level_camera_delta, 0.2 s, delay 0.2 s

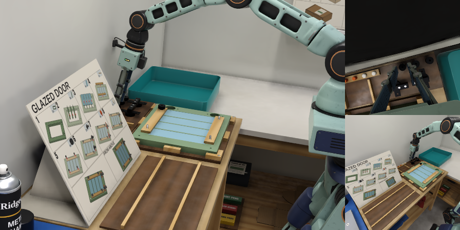R -124 645 1832, -22 97 5, 22 0 98, 34. Base. Camera 1534, 3 35 93, 100 -9 0

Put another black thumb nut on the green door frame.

R500517500500500500500
